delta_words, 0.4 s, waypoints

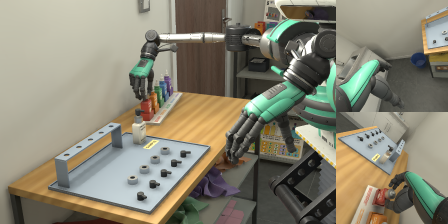R -103 527 1634, 0 100 0, -45 0 -89, 38, tips 15 20 124, 24 73 125, 6 73 125, -10 40 66, -22 39 59. L 164 362 766, 0 100 0, 99 0 15, 96, tips 15 12 123, 21 -106 124, 4 -106 125, -13 -107 122, -28 -104 102. Base. Camera 636, -1 34 94, 100 3 0

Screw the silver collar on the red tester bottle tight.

R right 1 up 1 away 2 tipaway 0 close 5t500504500i500496500m500495500r500500500l500500500 L right 1 B500500500
